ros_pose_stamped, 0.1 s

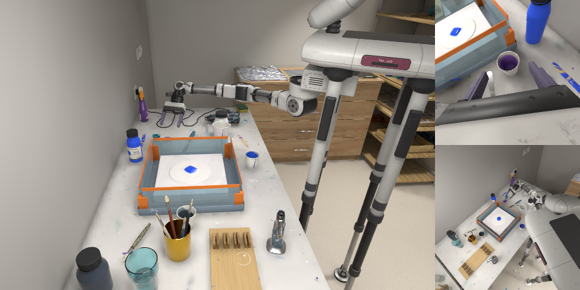R 889 104 137, -15 75 -64, 98 20 0, 88. Base. Camera 40 1225 797, 39 -78 -50, -89 -45 1
pose: {position: {x: 0.8889, y: 0.1038, z: 0.1366}, orientation: {x: -0.572, y: -0.703, z: -0.267, w: 0.327}}
gripper: {position: 0.0876}
base: {forward: 0.0000, left: 0.0000, turn_left: 0.000}

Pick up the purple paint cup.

pose: {position: {x: 0.8871, y: 0.1127, z: 0.1178}, orientation: {x: -0.572, y: -0.703, z: -0.267, w: 0.327}}
